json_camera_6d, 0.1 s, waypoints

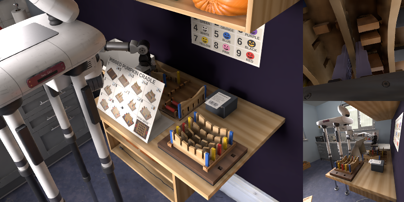R -20 -115 1747, 11 78 62, -73 49 -49, 8. Base. Camera 1034, -11 -78 -62
{"arm": {"position": [-0.020, -0.115, 1.747], "rotation": [0.679, 0.398, -0.617, -0.726, 0.487, -0.485], "gripper": 0.008}, "base": [0.000, 0.000, 0.000]}

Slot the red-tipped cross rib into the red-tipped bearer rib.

{"arm": {"position": [-0.025, -0.148, 1.720], "rotation": [0.677, 0.390, -0.624, -0.726, 0.491, -0.481], "gripper": 0.000}, "base": [0.000, 0.000, 0.000]}
